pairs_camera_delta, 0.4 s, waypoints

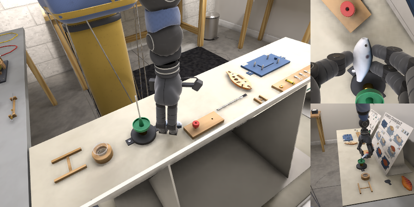R 49 56 572, 11 75 65, -25 66 -71, 26, tips 0 -25 176, 15 23 178, -15 23 178. Base. Camera 484, -10 -74 -66

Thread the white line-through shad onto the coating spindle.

position x=-3 y=-2 z=-34 rotation rx=+2.7 ry=+32.8 rz=+26.9 grip=-15 thumb thumb_x=+0 thumb_y=+11 thumb_z=-3 index index_x=+0 index_y=-8 index_z=-2 middle middle_x=+0 middle_y=-9 middle_z=-3
